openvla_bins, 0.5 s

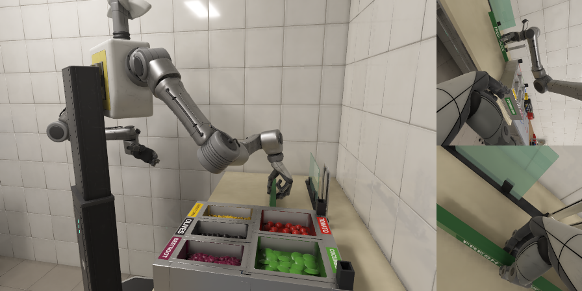R 232 200 1150, -40 88 27, 89 44 -10, 18, tips 16 34 134, 26 68 135, 7 68 135, -11 47 60. L -330 31 1198, 3 -3 -100, -90 -43 -1, 104, tips 9 10 133, 25 -112 135, 6 -113 135, -11 -113 131. Base. Camera 490, -1 -98 -21

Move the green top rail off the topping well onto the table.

128 131 129 128 128 127 9 128 128 128 128 128 128 128 128 128 128 128 128 128 128 128 128 128 128 255 128 128 128 128 128 128 128 128 128 128 128 128 128 128 128
